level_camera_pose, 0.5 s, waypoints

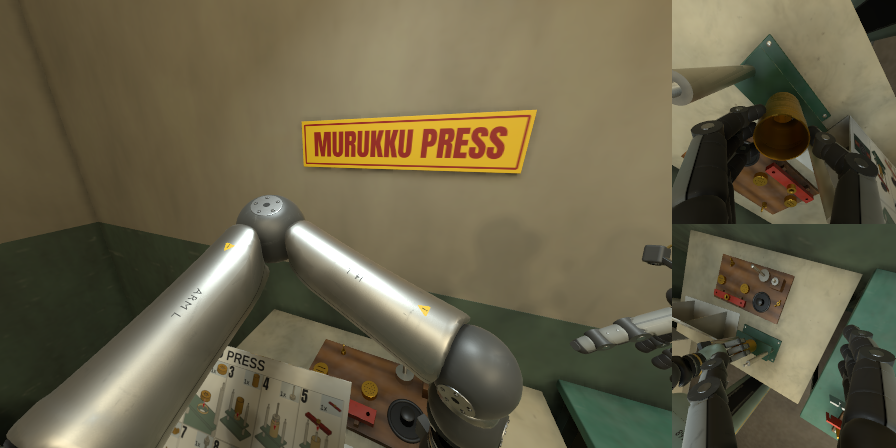R 408 271 238, -30 91 29, 95 29 7, 126, tips 0 -75 145, 23 74 147, 0 74 147, -23 74 147. L 146 504 173, 1 100 1, -92 1 -39, 52, tips 0 33 144, 23 -29 146, 0 -37 147, -23 -28 146. Base. Head 22 19. Camera 1417, 0 32 95, 100 0 0
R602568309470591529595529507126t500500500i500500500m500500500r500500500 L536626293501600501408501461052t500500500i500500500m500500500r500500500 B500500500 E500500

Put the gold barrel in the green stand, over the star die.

L537626294501600500415501553037t500470490i500514497m500521496r500512497
